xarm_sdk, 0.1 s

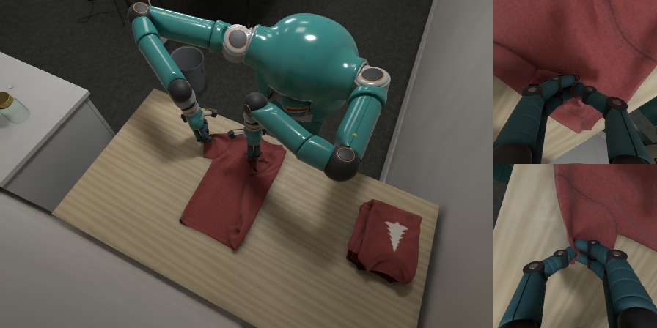R 366 -234 32, 0 28 -96, 89 45 13, 0, tips 0 -6 143, 12 7 145, -12 8 146. L 369 -51 47, 17 5 -98, -81 -56 -17, 0, tips 0 6 143, 12 -8 145, -12 -7 145. Base. Camera 823 135 950, -41 -18 -90, -43 90 1
right.set_servo_cartesian([366.1, -234.2, 32.1, 172.5, -14.5, 118.6])
right.set_gripper_position(0)
right.move_thumb(0.0, -5.7, 143.5)
right.move_index(11.5, 7.4, 145.3)
right.move_middle(-11.5, 7.8, 145.6)
left.set_servo_cartesian([368.6, -50.5, 47.1, -170.4, -3.4, -55.9])
left.set_gripper_position(0)
left.move_thumb(0.0, 6.4, 143.3)
left.move_index(11.5, -7.9, 145.0)
left.move_middle(-11.5, -6.7, 145.2)
base.move(0.0, 0.0, 0.0)

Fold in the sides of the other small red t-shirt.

right.set_servo_cartesian([366.3, -234.4, 32.0, 172.5, -14.5, 118.6])
right.move_thumb(0.0, -0.1, 141.1)
right.move_index(11.5, 1.7, 142.9)
right.move_middle(-11.5, 2.1, 143.4)
left.set_servo_cartesian([368.5, -51.0, 46.0, -170.4, -3.4, -55.8])
left.move_thumb(0.0, 0.8, 140.9)
left.move_index(11.5, -3.0, 143.0)
left.move_middle(-11.5, -1.9, 143.3)
base.move(0.1, 0.0, 0.0)
